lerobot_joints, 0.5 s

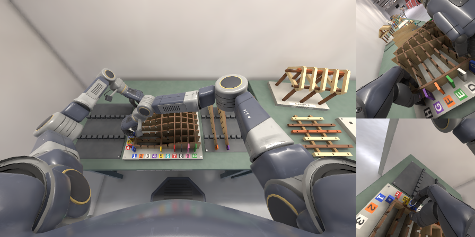R joints -12 80 -105 68 95 -36 -14, 377 234 90, -2 0 -100, 0 100 0, 16, tips 15 32 124, 24 62 126, 6 62 125, -10 40 66, -21 39 60. L joints 38 66 -74 45 100 -84 -89, 557 236 79, -4 -1 -100, 1 100 -1, 4, tips 15 -33 125, 16 -61 126, 7 -43 72, -10 -41 64, -22 -39 59. Torso joints 673. Base. Head 0 57. Camera 104 2 664, 54 0 -84, 0 -100 0
{"right_j1.pos": -12.2, "right_j2.pos": 79.6, "right_j3.pos": -105.0, "right_j4.pos": 67.8, "right_j5.pos": 95.5, "right_j6.pos": -36.1, "right_j7.pos": -13.7, "right_grip.pos": 16, "right_thumb_x.pos": 14.9, "right_thumb_y.pos": 31.7, "right_thumb_z.pos": 124.2, "right_index_x.pos": 23.7, "right_index_y.pos": 62.4, "right_index_z.pos": 125.7, "right_middle_x.pos": 6.4, "right_middle_y.pos": 62.2, "right_middle_z.pos": 125.3, "right_ring_x.pos": -9.8, "right_ring_y.pos": 40.2, "right_ring_z.pos": 66.2, "right_little_x.pos": -21.5, "right_little_y.pos": 39.1, "right_little_z.pos": 59.6, "left_j1.pos": 38.3, "left_j2.pos": 66.1, "left_j3.pos": -74.3, "left_j4.pos": 45.0, "left_j5.pos": 100.2, "left_j6.pos": -83.9, "left_j7.pos": -89.4, "left_grip.pos": 4, "left_thumb_x.pos": 15.4, "left_thumb_y.pos": -32.8, "left_thumb_z.pos": 124.9, "left_index_x.pos": 15.7, "left_index_y.pos": -61.4, "left_index_z.pos": 125.9, "left_middle_x.pos": 6.7, "left_middle_y.pos": -42.7, "left_middle_z.pos": 72.1, "left_ring_x.pos": -9.7, "left_ring_y.pos": -40.9, "left_ring_z.pos": 64.3, "left_little_x.pos": -21.6, "left_little_y.pos": -39.0, "left_little_z.pos": 58.9, "t1.pos": 673.1, "forward.pos": 0.0, "left.pos": 0.0, "turn_left.pos": 0.0, "pan.pos": 0.1, "tilt.pos": 57.3}

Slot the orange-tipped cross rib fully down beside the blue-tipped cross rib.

{"right_j1.pos": -5.1, "right_j2.pos": 89.1, "right_j3.pos": -102.8, "right_j4.pos": 78.0, "right_j5.pos": 99.0, "right_j6.pos": -40.8, "right_j7.pos": -10.8, "right_grip.pos": 16, "right_thumb_x.pos": 14.7, "right_thumb_y.pos": 31.9, "right_thumb_z.pos": 124.6, "right_index_x.pos": 24.1, "right_index_y.pos": 62.3, "right_index_z.pos": 125.9, "right_middle_x.pos": 6.3, "right_middle_y.pos": 61.6, "right_middle_z.pos": 125.6, "right_ring_x.pos": -9.8, "right_ring_y.pos": 40.2, "right_ring_z.pos": 66.4, "right_little_x.pos": -20.9, "right_little_y.pos": 39.3, "right_little_z.pos": 58.9, "left_j1.pos": 40.4, "left_j2.pos": 72.2, "left_j3.pos": -72.2, "left_j4.pos": 51.6, "left_j5.pos": 102.6, "left_j6.pos": -88.9, "left_j7.pos": -81.9, "left_grip.pos": 7, "left_thumb_x.pos": 15.4, "left_thumb_y.pos": -30.8, "left_thumb_z.pos": 124.9, "left_index_x.pos": 15.0, "left_index_y.pos": -61.6, "left_index_z.pos": 125.9, "left_middle_x.pos": 5.7, "left_middle_y.pos": -43.7, "left_middle_z.pos": 74.7, "left_ring_x.pos": -9.7, "left_ring_y.pos": -40.0, "left_ring_z.pos": 65.7, "left_little_x.pos": -21.4, "left_little_y.pos": -39.1, "left_little_z.pos": 59.0, "t1.pos": 670.6, "forward.pos": 0.2, "left.pos": -0.1, "turn_left.pos": 0.0, "pan.pos": 0.1, "tilt.pos": 57.3}
